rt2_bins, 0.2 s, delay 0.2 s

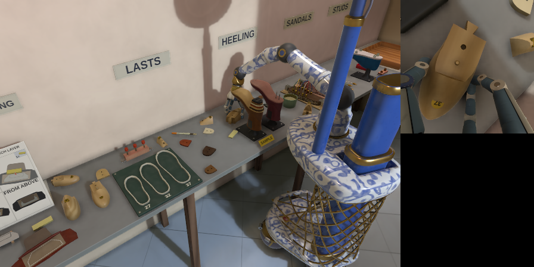R 536 327 16, -22 29 -93, 75 66 3, 53, tips 0 -79 144, 8 10 146, -3 11 146. Base. Camera -798 840 922, 78 -18 -59, -26 -96 -5

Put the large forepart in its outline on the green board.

0 129 128 129 128 128 128 186 128 128 128 129 127 129 127 127 129 128 128 128
